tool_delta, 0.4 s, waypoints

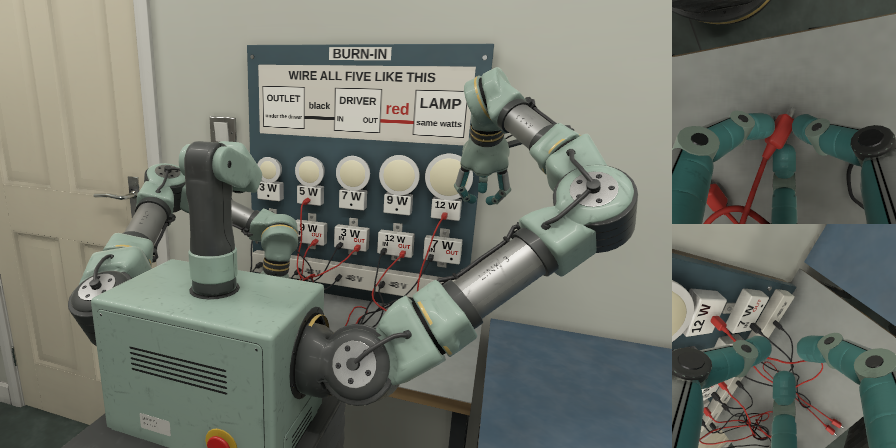R 305 210 961, 18 83 53, -26 56 -79, 23, tips 0 -19 147, 17 10 146, -17 10 147. L -146 557 1009, -12 99 0, -99 -12 -1, 16, tips 0 16 146, 14 -8 147, -14 -8 147. Base. Camera 583, 1 28 96, 100 -2 0

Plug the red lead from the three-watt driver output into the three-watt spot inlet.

R500500500500500500499i500500500m501499499 L500500502500500500484t500485492i479512487m521511487
